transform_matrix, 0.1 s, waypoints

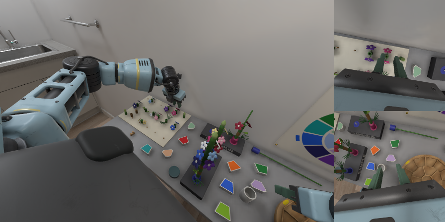R 474 -99 147, 41 28 -87, 56 -83 0, 38. L 612 404 75, 36 3 -93, 8 -100 0, 25. Base. Head 44 42. Camera 176 59 524, 53 52 -67, 70 -71 0
right matrix: 0.718 0.564 0.407 0.474 0.489 -0.826 0.282 -0.099 0.495 -0.003 -0.869 0.147; gripper: 0.038
left matrix: 0.930 0.082 0.357 0.612 0.077 -0.997 0.030 0.404 0.359 0.000 -0.933 0.075; gripper: 0.025
base: 0.000 0.000 0.000
head: 0.775 0.736

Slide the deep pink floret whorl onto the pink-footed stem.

right matrix: 0.718 0.564 0.408 0.474 0.489 -0.826 0.282 -0.100 0.495 -0.003 -0.869 0.147
left matrix: 0.930 0.084 0.359 0.612 0.078 -0.996 0.032 0.410 0.360 -0.001 -0.933 0.074
base: 0.000 0.000 0.001
head: 0.770 0.735
